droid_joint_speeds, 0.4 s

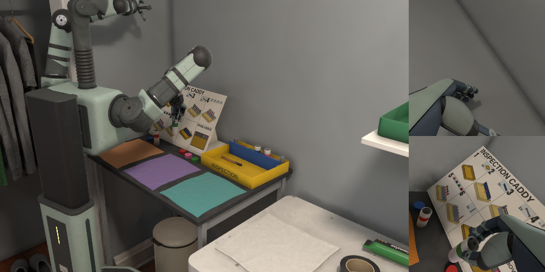R joints 136 31 48 127 41 13 -6, 464 -90 162, -3 18 -98, 99 16 0, 18, tips 12 23 105, 20 54 106, 5 53 105, -8 35 48. L joints 169 2 51 77 76 8 9, 546 138 630, 79 18 -58, -44 -49 -75, 80, tips 12 7 104, 18 -85 106, 3 -86 105, -11 -86 102. Torso joints 732. Base. Camera -872 -1075 757, 79 49 -38, 53 -85 0

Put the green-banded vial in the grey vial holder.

[0.12, 0.60, -0.20, 0.11, 0.02, -0.06, -0.52, 0.96, 0.005, 0.000, 0.000, 0.000, 0.000, 0.000, 0.000, 0.000, 0.000, 0.000, 0.000, 0.000, 0.00, 0.00, 0.00, 0.00, 0.00, 0.00, 0.00, 0.01, 0.000, 0.000, 0.000, 0.000, 0.000, 0.000, 0.000, 0.000, 0.000, 0.000, 0.000, 0.000, -0.001, 0.000, 0.000, 0.000]
